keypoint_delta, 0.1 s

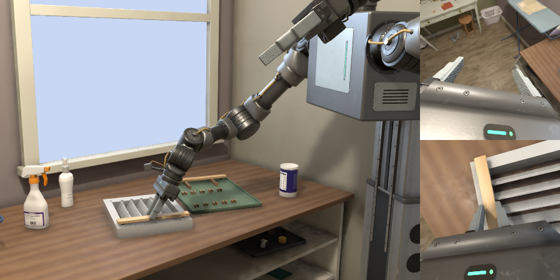R -183 570 1501, -46 87 -17, -36 0 93, 25. L 108 21 807, -76 61 -23, -11 23 97, 110. Base. Camera 630, 0 21 98, 100 -1 0

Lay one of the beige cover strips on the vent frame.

R500504500491500522509500477 L500500500 B500500500
